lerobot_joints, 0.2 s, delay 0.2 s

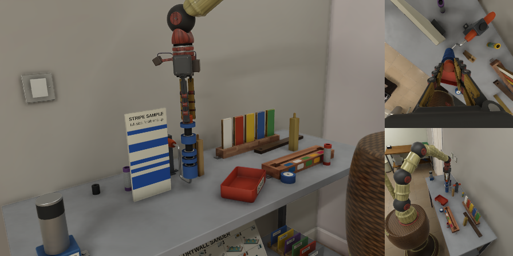R joints -28 21 22 80 0 57 167, 589 299 245, -2 -1 -100, 65 -76 -1, 30. Torso joints 296. Camera -116 905 442, 72 -64 -25, -67 -74 -4
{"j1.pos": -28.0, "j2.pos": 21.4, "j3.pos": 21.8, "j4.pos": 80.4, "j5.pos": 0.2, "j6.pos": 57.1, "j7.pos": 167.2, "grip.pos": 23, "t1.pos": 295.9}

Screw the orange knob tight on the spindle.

{"j1.pos": -28.2, "j2.pos": 21.2, "j3.pos": 21.9, "j4.pos": 80.5, "j5.pos": -0.2, "j6.pos": 56.8, "j7.pos": 167.5, "grip.pos": 30, "t1.pos": 295.9}
